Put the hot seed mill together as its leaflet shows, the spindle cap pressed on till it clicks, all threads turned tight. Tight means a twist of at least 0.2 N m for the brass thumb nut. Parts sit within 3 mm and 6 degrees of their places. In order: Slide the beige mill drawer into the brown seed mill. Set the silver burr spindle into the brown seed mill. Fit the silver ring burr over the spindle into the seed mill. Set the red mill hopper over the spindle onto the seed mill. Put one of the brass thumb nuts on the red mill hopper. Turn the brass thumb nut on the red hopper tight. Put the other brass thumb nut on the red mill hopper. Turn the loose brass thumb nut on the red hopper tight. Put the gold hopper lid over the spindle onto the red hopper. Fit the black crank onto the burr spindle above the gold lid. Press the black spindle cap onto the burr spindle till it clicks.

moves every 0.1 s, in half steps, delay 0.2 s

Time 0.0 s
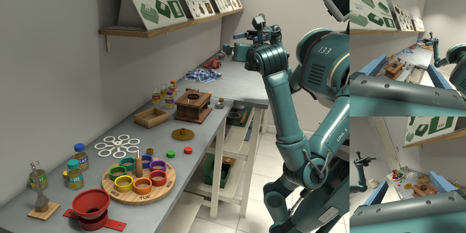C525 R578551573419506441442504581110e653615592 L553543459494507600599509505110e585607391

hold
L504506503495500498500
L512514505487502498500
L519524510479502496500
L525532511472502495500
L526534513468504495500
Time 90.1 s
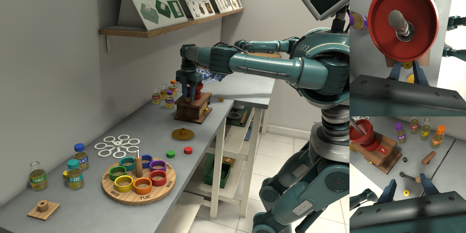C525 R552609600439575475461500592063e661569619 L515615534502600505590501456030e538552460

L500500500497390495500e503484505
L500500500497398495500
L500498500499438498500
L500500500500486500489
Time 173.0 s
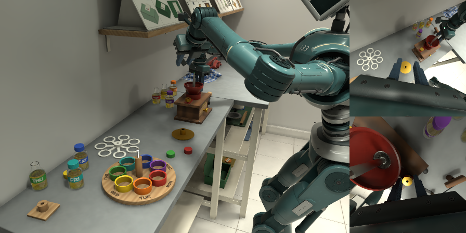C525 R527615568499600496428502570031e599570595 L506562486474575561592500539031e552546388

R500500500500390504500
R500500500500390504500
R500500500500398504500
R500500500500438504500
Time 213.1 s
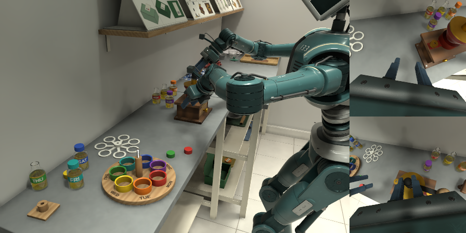C525 R519588551431572490486501599021e609572604 L513610503459576551579501562042e542561401

R500516500
hold
R500516500
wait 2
R499510498
R499504498
R499500498e498490501
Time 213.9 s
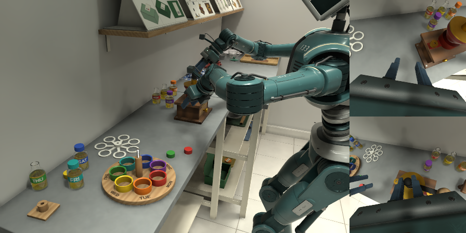C525 R519588551431572490486501599021e609572604 L513610503459576551579501562042e542561401

R499496498
hold
hold
R499500498
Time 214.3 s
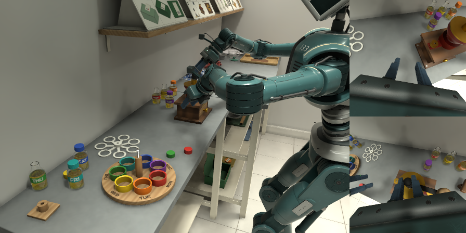C525 R519588551433573490486501599021e609571604 L513610504459576551579501562042e542561401

R499504498
hold
R500506500498500501516
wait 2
R500500500
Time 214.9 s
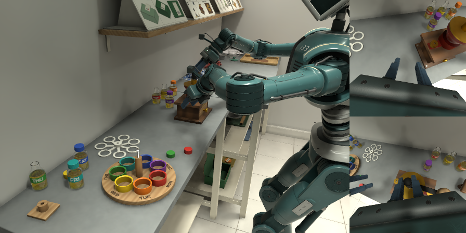C525 R519588550432573490486501599028e609572604 L513610504459576551579501562042e542561401

hold
hold
hold
R513486502
R531468506
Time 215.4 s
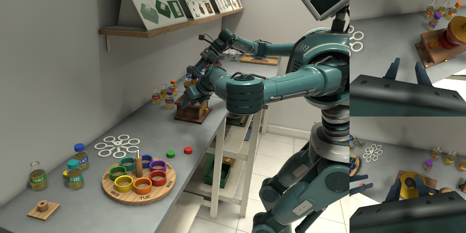C525 R519588550432573490486501599037e609572604 L513610504459576551579501562042e542561401

R547452510501500497500
R561444514
R573438519501500497500
R579438522
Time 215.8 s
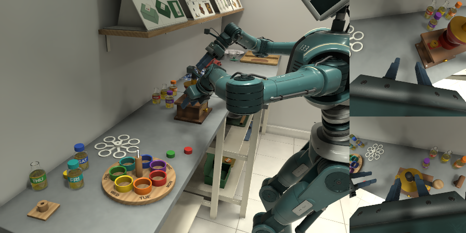C525 R529579552433573490486501599037e614567608 L513610504459576551579501562042e542561401

R579438522501500497500
R574442521503500496500
R557456516503500496500
R539470512
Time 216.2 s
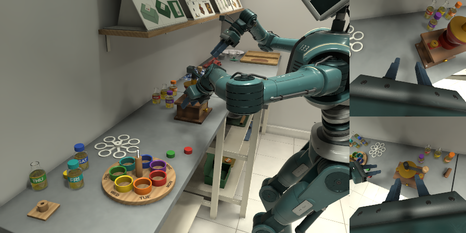C525 R546565557434574491486500599037e623560614 L513610504459576551579501562042e542561401

R520486507
R505496502499500498500
R500500500
hold
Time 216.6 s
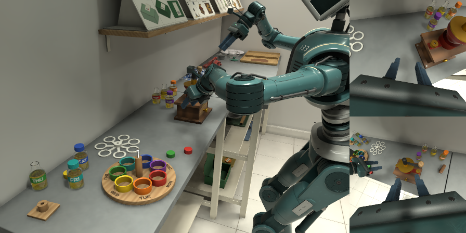C525 R551561558435575491486500599037e626558615 L513610504459576551579501562042e542561401

R497502499
R481516495
R462530489
R445542487501500502500
R436550483
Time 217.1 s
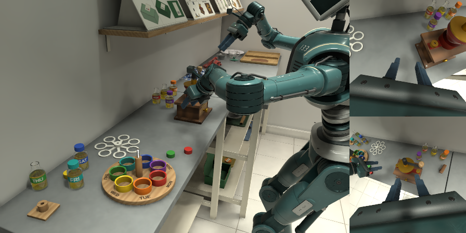C525 R548564558435575491486500599037e623560614 L513610504459576551579501562042e542561401

R433554483499500503500
R433554483500500504500
R436552483
R441548485499500503500
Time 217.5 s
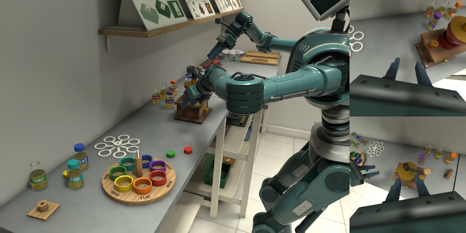C525 R534575554434575491486500599037e615566609 L513610504459576551579501562042e542561401

R456540491499500503500
R469530494
R475524496
R479520496
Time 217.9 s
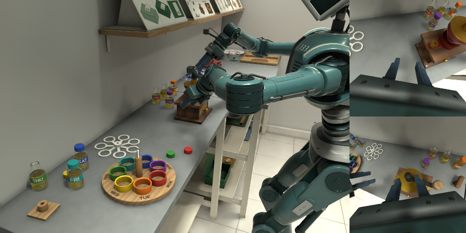C525 R523584552433574491486500599037e610570605 L512610504459576551579501562042e542561401

R487512498
hold
hold
R501500502500500500463
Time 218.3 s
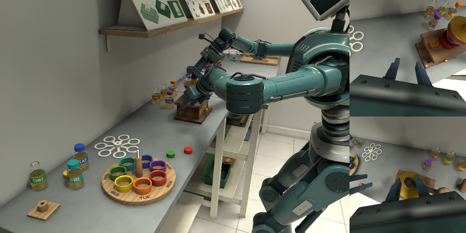C525 R519588551433573491486500599037e609572604 L513610504459576551579501562042e542561401

hold
hold
hold
hold
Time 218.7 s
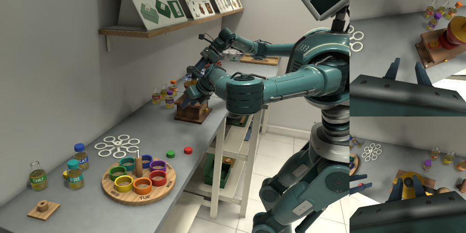C525 R519588551433573491486500599021e609572604 L513610504459576551579501562042e542561401

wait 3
R501500497
R500500496503500501500
R500500496
R500500496503500501500
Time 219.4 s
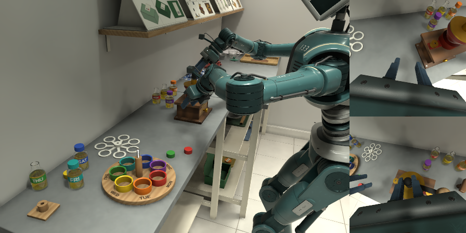C525 R519588551433573491486499599021e608572604 L513610504459576551579501562042e542561401

hold
hold
R501500497500500500516
hold
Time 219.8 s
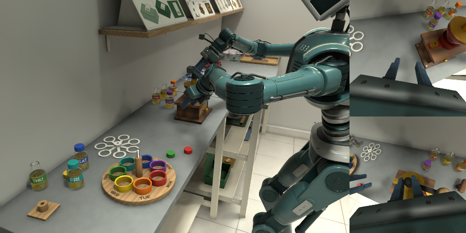C525 R519588550432573492486498599021e608572604 L513610504459576551579501562042e542561401

hold
hold
hold
hold
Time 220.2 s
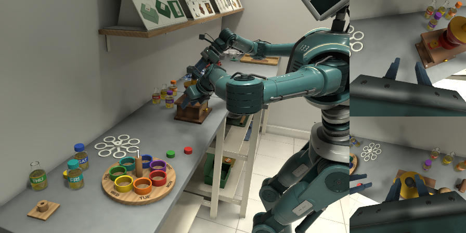C525 R519588550432573492486497599037e608572603 L513610504459576551579501562042e542561401

R514486504
R531468506
R547454510499500498500e524470523
R560446512e531466526
R570440518498500497500
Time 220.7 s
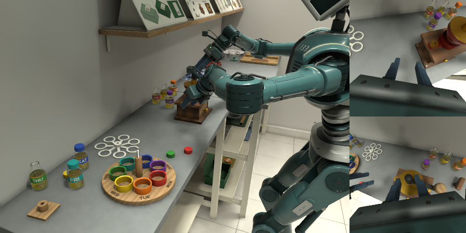C525 R525582551433574492486498599037e611568606 L513610504459576551579501562042e542560401

R577438523
R578438525
R573444523499500498500
R555458517498500497500
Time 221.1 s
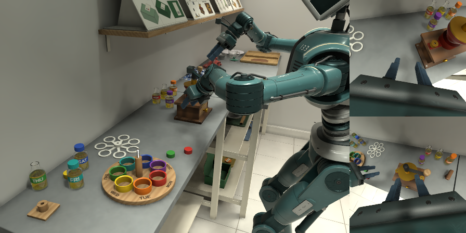C525 R542568556433574491486499599037e621561613 L513610504459576551579501562042e542560401

R538470511500500496500
R519484505
hold
hold
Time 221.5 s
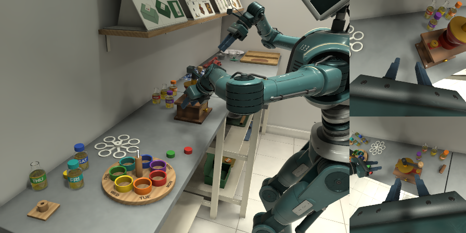C525 R551561558435575491486500599037e626558615 L513610504459576551579501562042e542560401

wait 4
R501500502
hold
hold
hold
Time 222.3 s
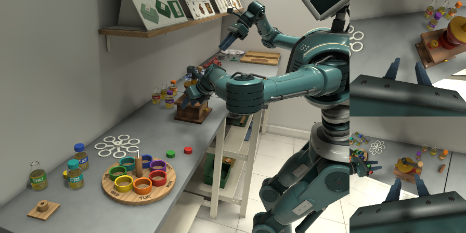C525 R551561559435576491486500599037e626558615 L513610504459576551579501562042e542560401

hold
hold
hold
hold
